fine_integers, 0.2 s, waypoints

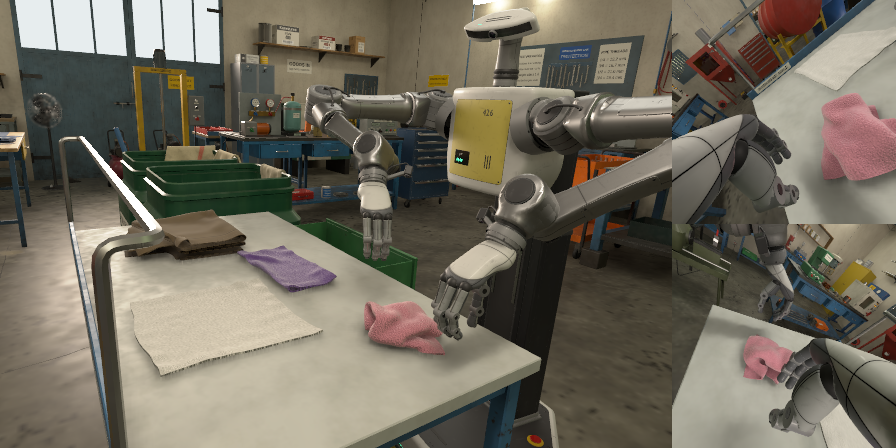R 510 171 929, -1 0 -100, 40 92 0, 38, tips 14 23 134, 25 78 135, 6 77 135, -11 78 131. L 498 440 885, -2 -1 -100, -100 -9 2, 39, tips 14 -23 134, 25 -78 136, 7 -79 136, -11 -79 132. Base. Camera 977 976 1236, -40 -88 -26, -92 40 4
50960,17081,92858,-6420,-30707,64,3818,1408,2337,13435,2470,7816,13507,638,7734,13533,-1134,7802,13125,49801,44024,88517,23055,-21072,-111,3910,1404,-2318,13443,2476,-7805,13586,684,-7890,13559,-1119,-7931,13157,0,0,0

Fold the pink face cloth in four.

50965,17187,92829,-6353,-30785,120,3852,1433,2311,13445,2466,7833,13499,636,7740,13530,-1138,7786,13172,50052,42203,87596,22352,-22103,117,3919,1367,-2302,13440,2474,-7811,13583,681,-7896,13555,-1116,-7935,13154,10,53,0
